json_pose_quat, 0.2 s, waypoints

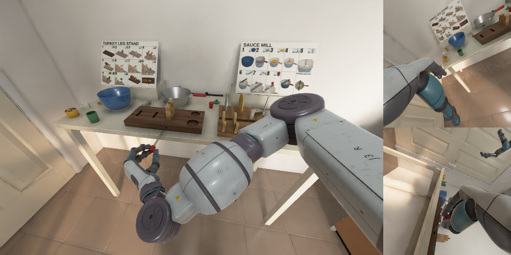R 609 159 21, 98 -14 -13, 16 96 23, 9, tips 22 42 153, 34 68 154, 9 74 155. L 469 690 238, 0 0 -100, -100 0 0, 119, tips 21 14 152, 30 -130 154, 6 -130 154. Base. Head 0 36. Camera 265 0 394, 80 0 -59, 0 -100 0
{"right": {"position": [0.609, 0.159, 0.021], "rotation": [0.658, 0.137, 0.740, 0.030], "gripper": 0.009, "thumb": [0.022, 0.042, 0.153], "index": [0.034, 0.068, 0.154], "middle": [0.009, 0.074, 0.155]}, "left": {"position": [0.469, 0.690, 0.238], "rotation": [0.000, 0.707, -0.707, 0.000], "gripper": 0.119, "thumb": [0.021, 0.014, 0.152], "index": [0.030, -0.130, 0.154], "middle": [0.006, -0.130, 0.154]}, "base": [0.000, 0.000, 0.000], "head": [-0.001, 0.637]}

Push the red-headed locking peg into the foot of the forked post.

{"right": {"position": [0.625, 0.148, 0.017], "rotation": [0.677, 0.127, 0.724, 0.022], "gripper": 0.000, "thumb": [0.022, 0.056, 0.149], "index": [0.032, 0.062, 0.152], "middle": [0.008, 0.065, 0.151]}, "base": [0.000, 0.000, -0.001], "head": [0.001, 0.637]}
